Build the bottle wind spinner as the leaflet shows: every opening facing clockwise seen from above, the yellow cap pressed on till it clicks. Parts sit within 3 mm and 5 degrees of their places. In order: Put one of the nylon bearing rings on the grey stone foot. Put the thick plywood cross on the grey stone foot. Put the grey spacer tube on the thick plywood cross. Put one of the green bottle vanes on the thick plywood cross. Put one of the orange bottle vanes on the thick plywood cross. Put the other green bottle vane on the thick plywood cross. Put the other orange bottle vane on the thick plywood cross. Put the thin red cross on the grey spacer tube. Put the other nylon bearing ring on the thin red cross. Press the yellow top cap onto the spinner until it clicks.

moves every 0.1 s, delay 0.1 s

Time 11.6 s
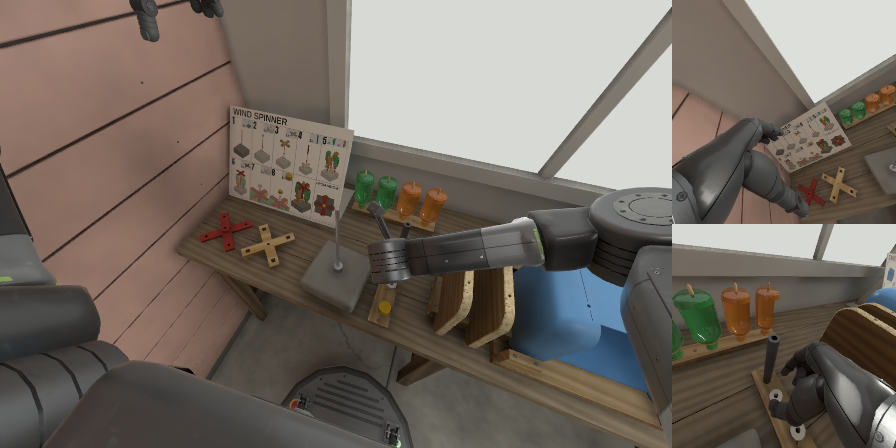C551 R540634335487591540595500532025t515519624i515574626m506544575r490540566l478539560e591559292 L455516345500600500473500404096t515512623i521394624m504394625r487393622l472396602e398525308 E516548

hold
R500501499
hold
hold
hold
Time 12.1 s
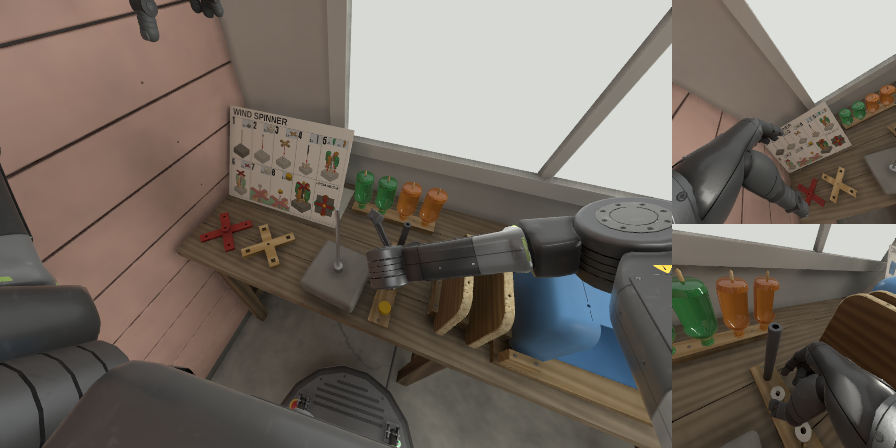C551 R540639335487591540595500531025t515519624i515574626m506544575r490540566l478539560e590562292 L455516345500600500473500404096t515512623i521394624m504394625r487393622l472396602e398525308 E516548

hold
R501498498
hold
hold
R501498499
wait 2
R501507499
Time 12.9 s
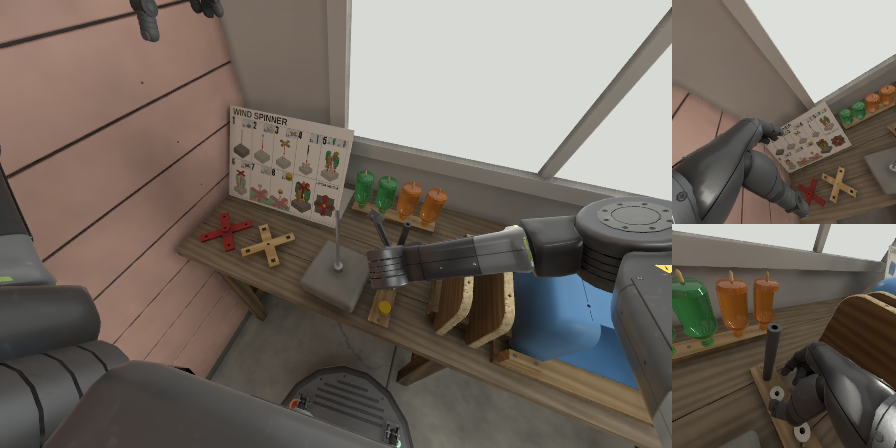C551 R541638335487591540595500531025t515519624i515574626m506544575r490540566l478539560e590562292 L455516345500600500473500404096t515512623i521394624m504394625r487393622l472396602e398525308 E516548

R501514499
R501519499
R501517499t500502500i500497500
R501513499t500505500i500495500
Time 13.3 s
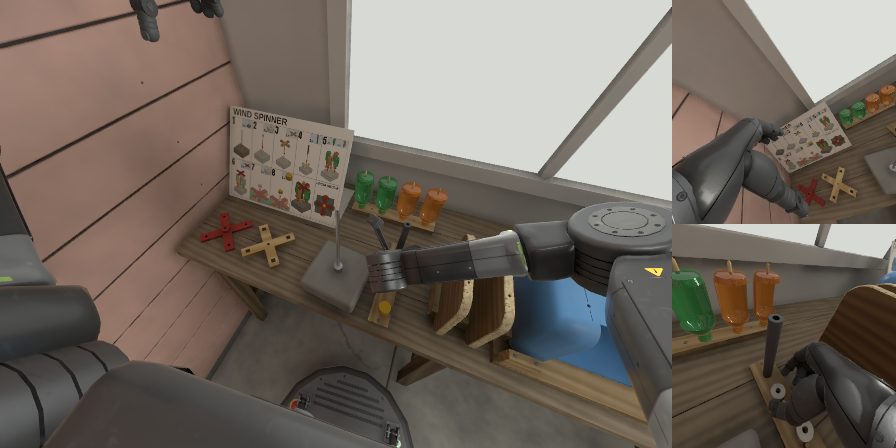C551 R541643335487591540595500531025t515519624i515574626m506544575r490540566l478539560e589565292 L455516345500600500473500404096t515512623i521394624m504394625r487393622l472396602e398525308 E516548

R500508499i500495500
Ri500494500
R501501499t500503500i500494500
Rt500503500i500494500
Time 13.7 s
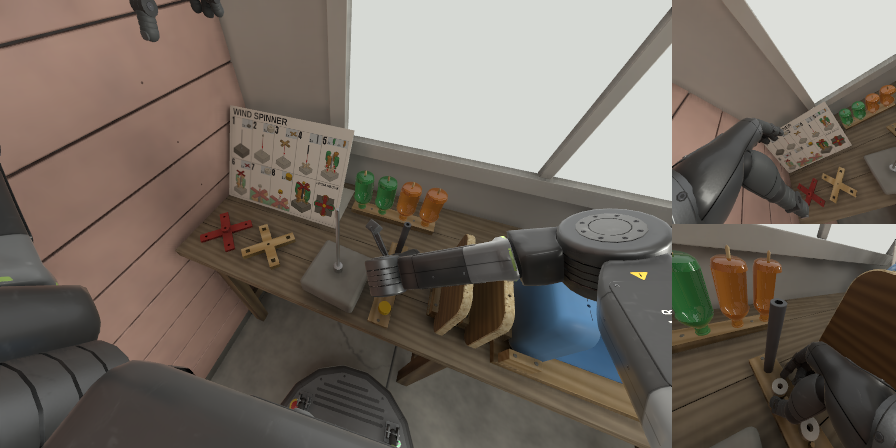C551 R541647335487591540595500531018t516524624i516569626m506543575r490540566l478539560e588567292 L455516345500600500473500404096t515512623i521394624m504394625r487393622l472396602e398525308 E516548

Rt499504500i500494500
Rt499504500i500494500
Rt499504500i500493500
Rt500503499i501495498
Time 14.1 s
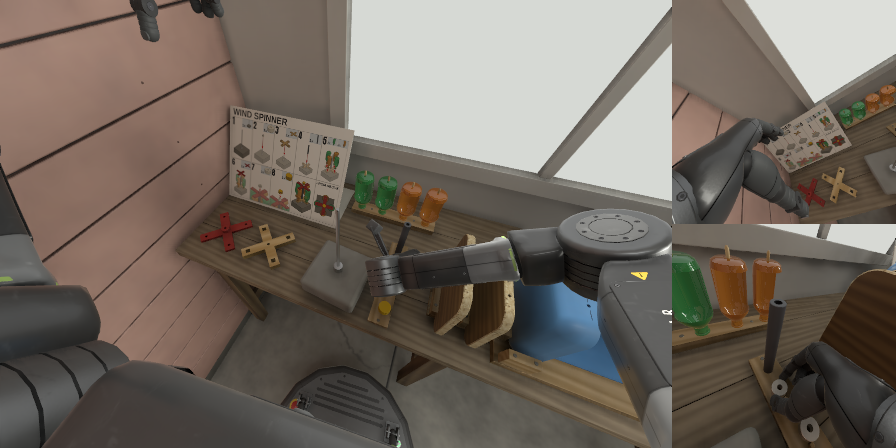C551 R541647335487591540595500531013t516526624i515563626m506543575r490540566l478539560e589567292 L455516345500600500473500404096t515512623i521394624m504394625r487393622l472396602e398525308 E516548

Rt501510497i502489496m500500497r500501498l501501498
Rt502517495i503484493r500500497
R500494499t501518495i502483494m500500497l501501497
R500483499m500500497r500500497
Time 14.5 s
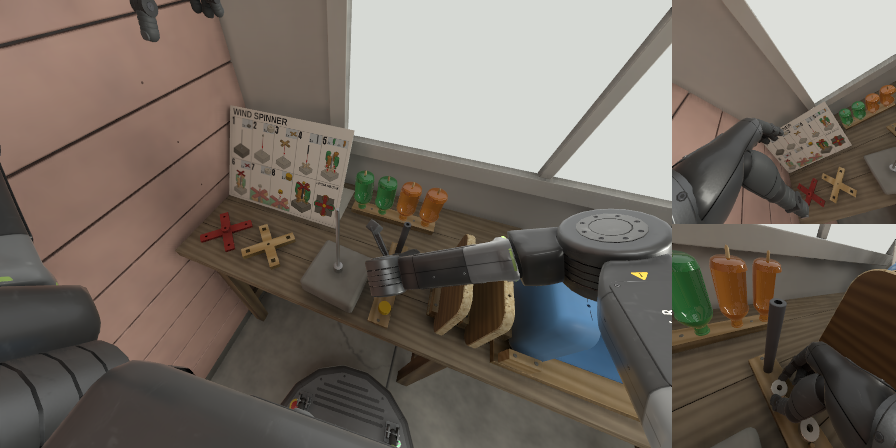C551 R541647335487591540595500531011t516527624i516561625m506544573r490540565l479539558e589567292 L455516345500600500473500404096t515512623i521394624m504394625r487393622l472396602e398525308 E516548

R498471498500498500500t501515496i502487496m500500497r500500497l500500498
R493463494500494500500t501510498i502492498m500500497r500500497l500500498
R487456490500489500500t501508498i501493498m500500497r500500497l500500498
R482450486500484500500m500500497r500500497l500501498
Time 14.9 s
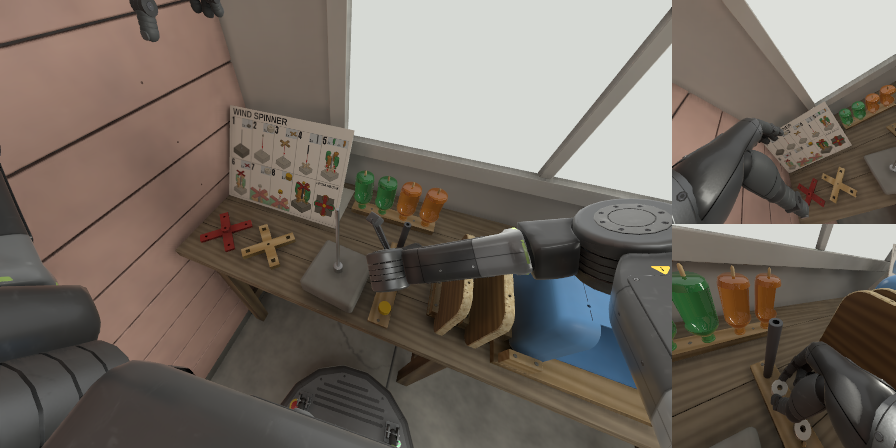C551 R540638334486591540594500534011t515527624i516561626m506544569r490540561l479540556e590562292 L455516345500600500473500404096t515512623i521394624m504394625r487393622l472396602e398525308 E516548

R479446485500482500500i501491497m500500497l500501498
R478445484500482500500t501510498i502490497m500500497r500501498l500501498e506460497
R478445485500482500500t501512497i502488496m500500497r500501498l500501498e505459495
R477444484500481500500t501514497i502487496l500501498e505458493
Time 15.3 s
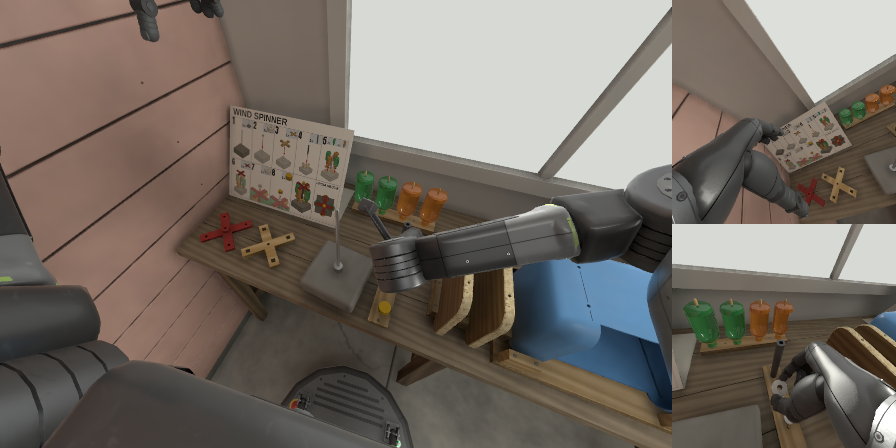C551 R531618329477591536584500554011t515527624i516561625m507544566r490540559l478541553e593548292 L455516345500600500473500404096t515512623i521394624m504394625r487393622l472396602e398525308 E516548

R477445485500481500500t501513497i501489496m500501498r499501498
R476446486500481500500t501511498i501490497
R474445490500481500500t501512497i501488496r500501499
R471447494500480501500t501510498i501490497r500502499
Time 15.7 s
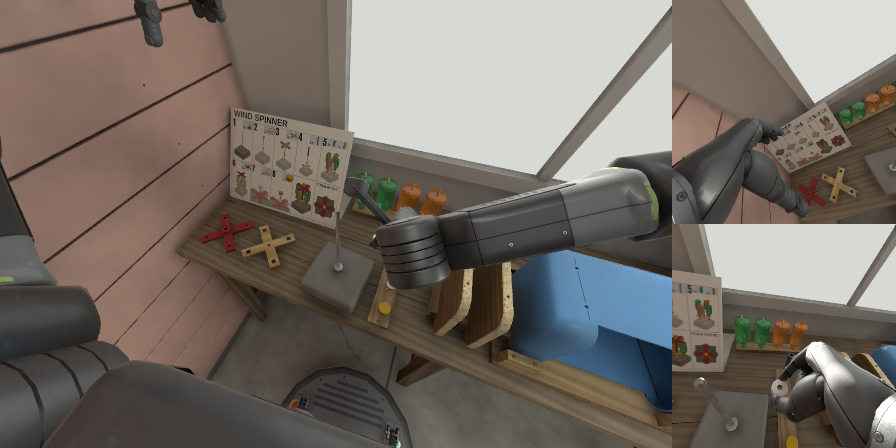C551 R522597323469591529568500574011t515527624i516561625m507545563r490541556l478542551e594533289 L455517345500600500473500404096t515512623i521394624m504394625r487393622l472396602e398526308 E516548

R467453502500481501500t501509498i501492498
R462461512500481500500
R465476516500485500500t501508498
R476493513500490500500t501509498i502490497
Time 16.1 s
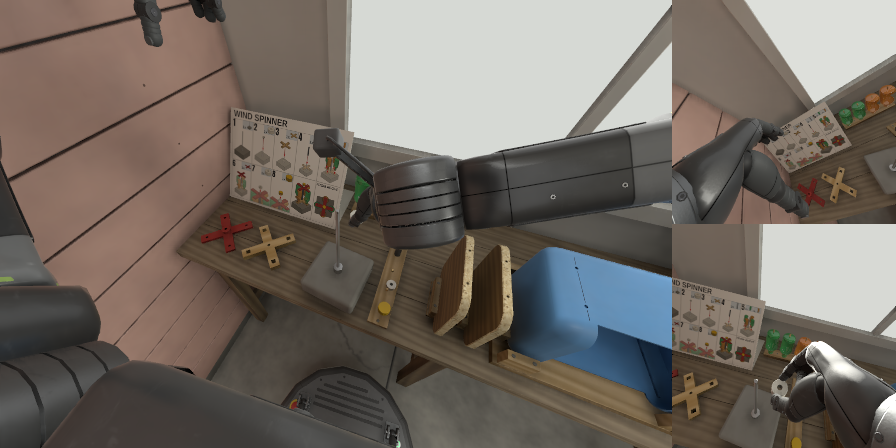C551 R508579324463591520546500589012t516527624i515562626m507545563r490543556l478542551e592523287 L455516345500600500473500404096t515512623i521394624m504394625r487393622l472396602e398526308 E516548

R489504507500495501500t501511497i502488496
Rt501509498i502490497
R501501500t501508499i501492498
Rt501508498r500500501
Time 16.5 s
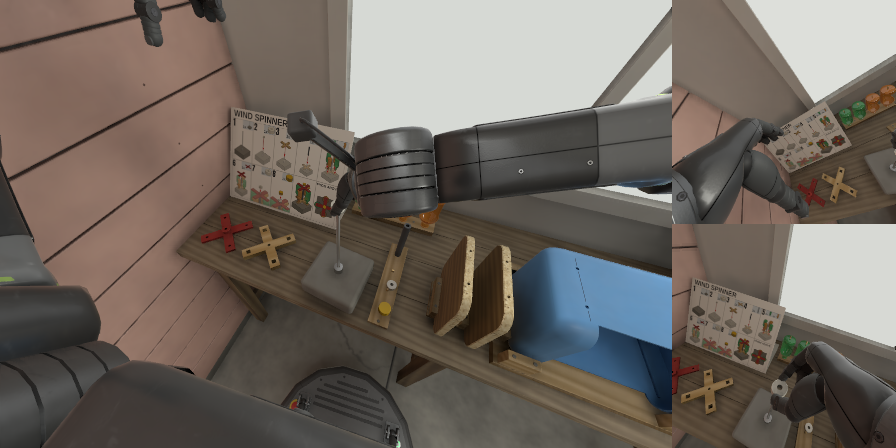C551 R502578327461591516538500593011t516527624i516561626m507545563r490543556l478542551e589524289 L455517345501600500473500404096t515512623i521394624m504394625r487393622l472396602e398526308 E516548

hold
Rm500500501
hold
R501499498
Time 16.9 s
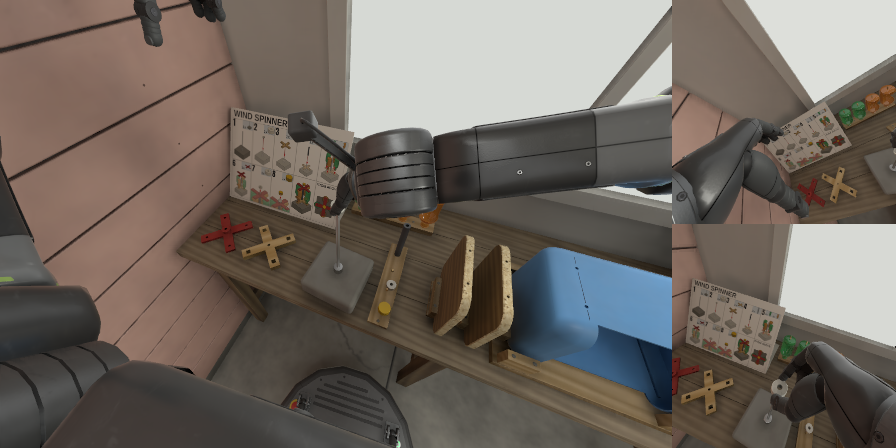C551 R502578327461591516538500593011t516527624i516562626m507545563r490543556l478542551e589524289 L455516345500600500473500404096t515512623i521394624m504394625r487393622l472396602e398526308 E516548

R501501498499500500500
R501503498
R501506498
R501506498
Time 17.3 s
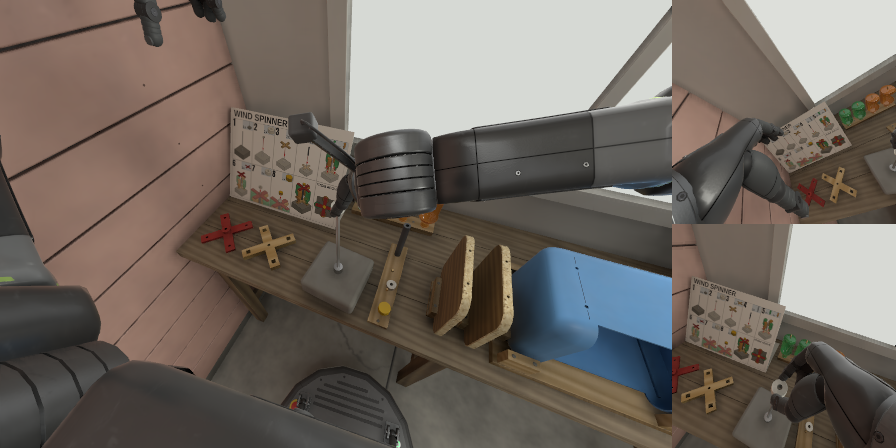C551 R502579327461591515538501593011t516527624i516562626m507545564r490543557l478542551e589525289 L455516345500600500473500404096t515512623i521394624m504394625r487393622l472396602e398526308 E516548

hold
hold
hold
R500507499
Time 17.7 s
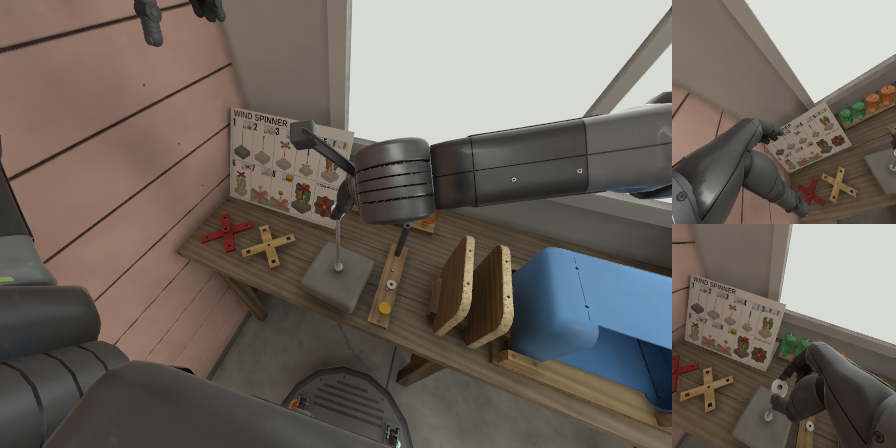C551 R502581327461591515538501593011t516527624i516562626m507545564r490543557l478542551e589526289 L455517345500600500473500404096t515512623i521394624m504394625r487393622l472396602e398526308 E516548

R500517499
R500531498
R501540498
R501548499
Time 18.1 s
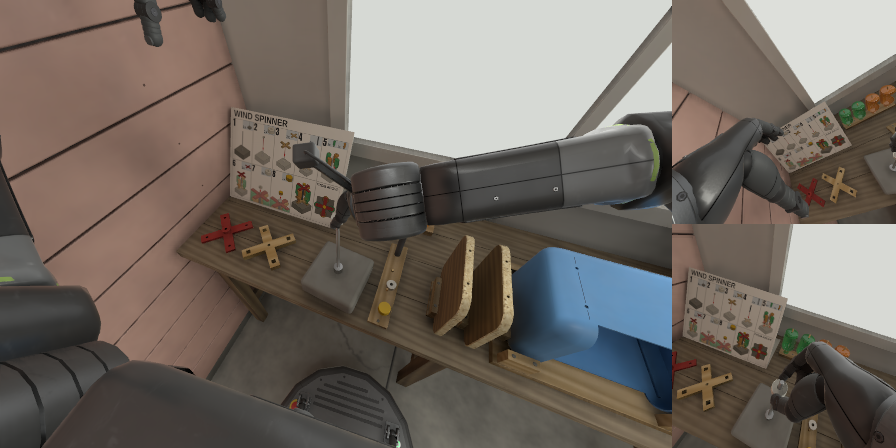C551 R502589327461591515538501593011t516527624i516562626m507545564r490543557l478542551e588529291 L455516345500600500473500404096t515512623i521394624m504394625r487393622l472396602e398526308 E516548

R501550499500500500500
R501551499
R501551498
R501551499e492531506
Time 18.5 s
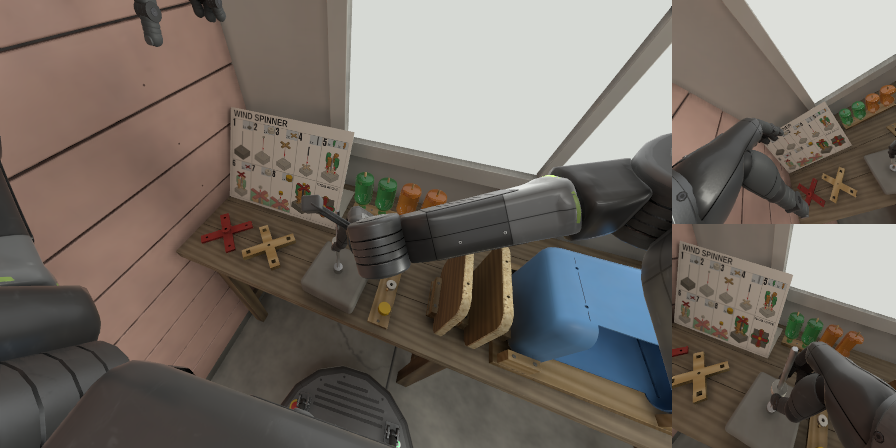C551 R502609327461591515538501593011t516527624i516562626m507545564r490543557l478542551e587542294 L455516345500600500473500404096t515512623i521394624m504394625r487393622l472396602e398526308 E516548

R501548499i501490497
R500540499i501491497
R501528499
R501520498
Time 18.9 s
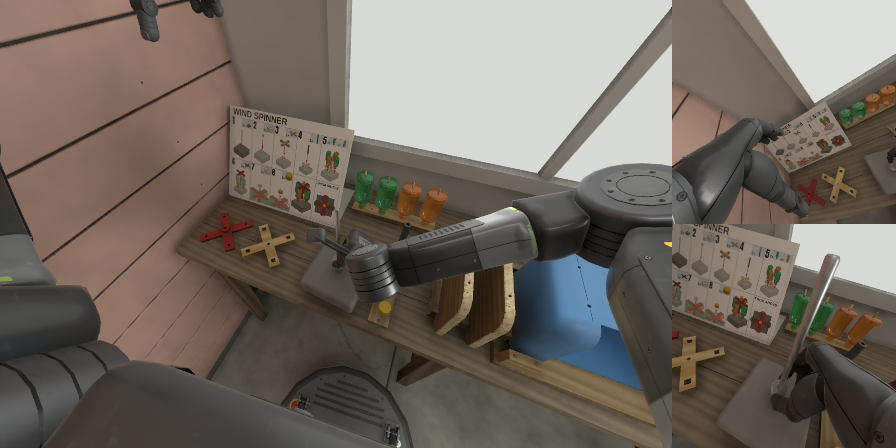C551 R501626327461591515538501593011t516527624i515561626m507545564r490543557l478542551e584553295 L455516345500600500473500404096t515512623i521394624m504394625r487393622l472396602e398525308 E516548

R501514498i501492498
R500507499
R500502499t500507499
hold
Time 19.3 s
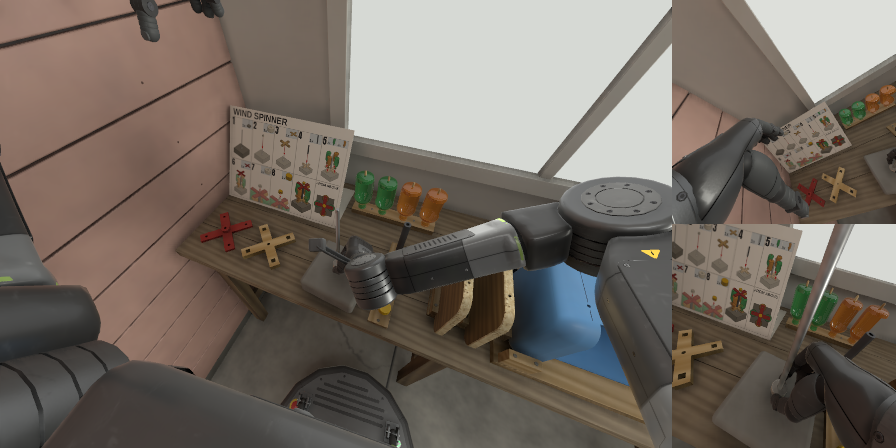C551 R501631327461591515538501593011t516527624i515562626m507545564r490543557l478542551e583557296 L455516345500600500473500404096t515512623i521394624m504394625r487393622l472396602e398525308 E516548

hold
hold
hold
hold
hold
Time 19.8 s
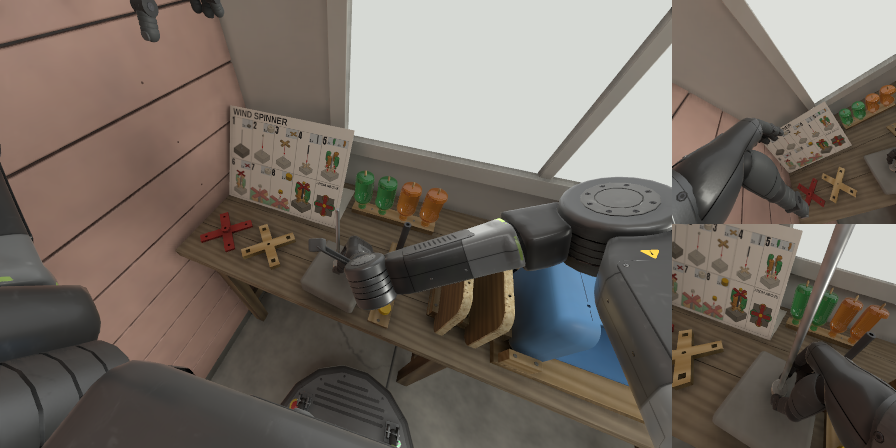C551 R501631327461591515538501593012t516527624i515562626m507545564r490543557l478542551e583557296 L455516345500600500473500404096t515512623i521394624m504394625r487393622l472396602e398525308 E516548

Lm500502500
Li498500500m500519499r500511501l500502501
Li496500500m500544485r500542494l502524507
Li495500500m502556462r502564467l506554496
Li496500500m502543456r503553448l507562468
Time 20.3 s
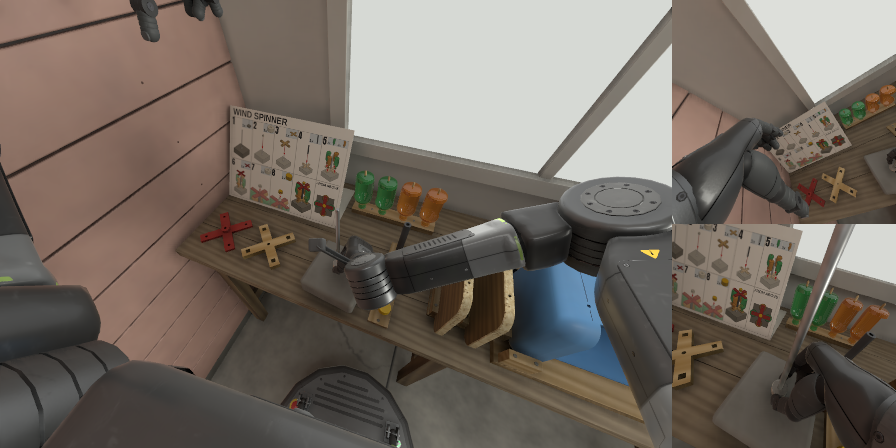C551 R501631327461591515538501593012t516527624i515562626m507545564r490543557l478542551e583557296 L455516345500600500473500404087t515512623i518395624m504426618r487420621l473409608e398525308 E516548

Lm502519467r502525453l504540454
Lr501504475l502513464
Lm500501493
Li500503501m500500496r500500497l501499494
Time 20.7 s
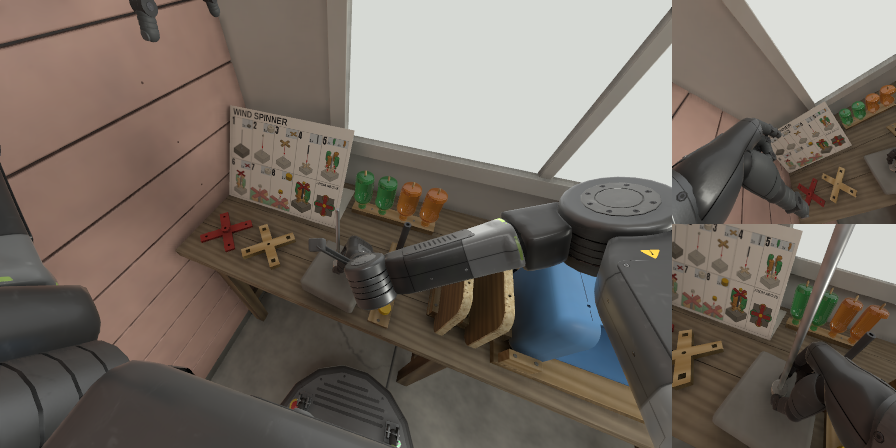C551 R502631327461591515538501593012t516527624i515562626m507545564r490543557l478542551e583557296 L455516345500600500473500404072t515512623i515395624m506456578r490460569l478461564e398525308 E516548

Rt500503499i500496499 L500506499t500494501i500511501e493502495
R501498499t500499500i500501500 L500518500500501498500t500489501i500516501
L498534501499501497500t500488501i500514500l500500499
R500497499t500498500i500502500 L496548502498501496500t500487500i500512500
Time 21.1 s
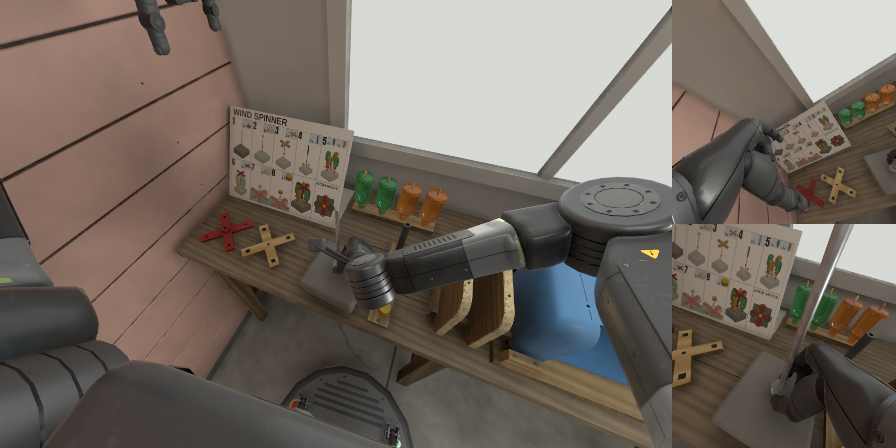C551 R501631327461591515538501593013t515526624i515563626m507545564r490543557l478542551e583557296 L455520345502600500473500404057t515504624i515408625m506456575r490460566l479461560e396527306 E516548

R506495497t500498500i500502500 L496555503498501495500t500487500i500507500
R515492493t500497500i499503500 L496559503499502494500t500495500i500506500m500500499
R525487491499499498500t500493500i500510500m500498503r500498503l500500502 L497559502499502494500t501483500i501518499m500500497r500499498l500500498
R529481492499498496500t500495500m500499504r500499503l500499503 L497559502498502495500t500496500i500501500m500501500r500500499l500500499
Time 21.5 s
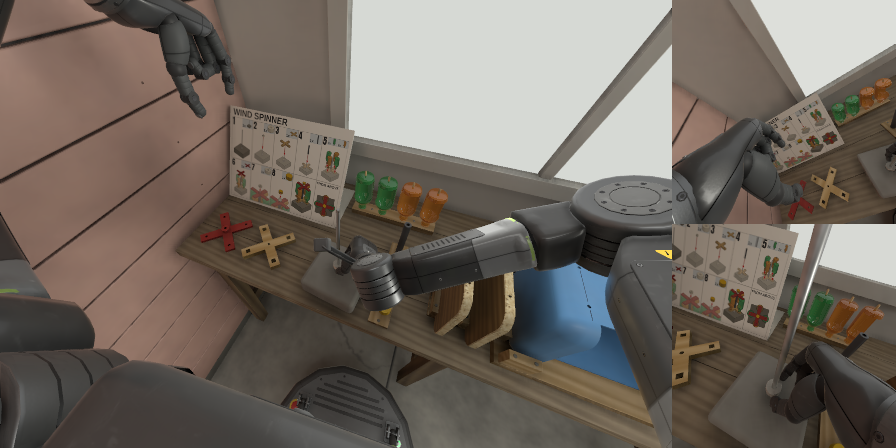C551 R505629325461591515538501593017t515523624i515566626m507545564r490543557l478542551e586556295 L453543347509600498471500404041t515492624i516418625m506456574r490460566l478461560e386540300 E516548

R533472495497497492500t500498500i500506499m500498505r500498507 L496558502498502495500t500488499i500509499m500501499r500500499
R536464498496496488500m500500506l501498505 L496559503498502495500t499504500i499491501m500500501r500500501l501500501
R539457500495494485500m500500506r500500504 L495558503499501495500i499494500
R540455501495494484500r500500502l500500503 L496559503499501495500
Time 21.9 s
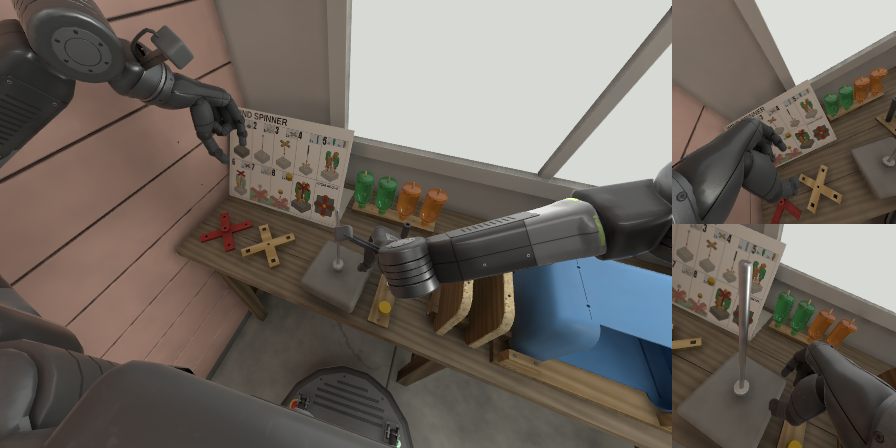C551 R518618324472596510534500594023t515520624i515573625m507543570r490541563l478540556e595544291 L452566348515599494468499405030t515484624i515423625m506457573r490460566l479461559e377549289 E516548

R540456500495494484500r500500502l500500502 L496558503499501494500
R539456500495494484500m499500501e513453474 L496559504498502494500
R534462500496495486500l501499502e510461476 L496560504498502495500
R525472500497496490500 L496558504499501495500
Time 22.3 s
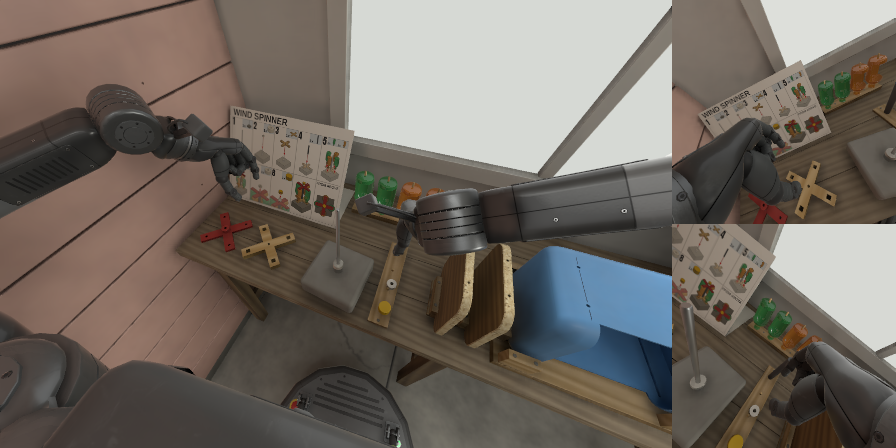C551 R534601324492600502526500597023t515520624i515573625m506543574r490541565l478540558e602525281 L450590350522597491466499406037t515489625i515418625m506456574r490460566l479461560e373552280 E516548

R516484500498498494500 L496559504499501495500
R508491500499499497500 L496559504499501495500
L496560504498502495500
L496558504498502495500
